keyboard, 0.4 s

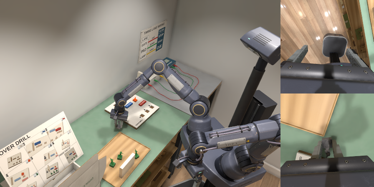R -33 1173 1194, 0 100 0, -99 0 14, 27. L 292 915 641, 0 100 0, -42 0 91, 110. Base. Camera 1236, 6 60 80, 100 -10 0

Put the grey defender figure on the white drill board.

R> d7 r11 w93 e17 x27
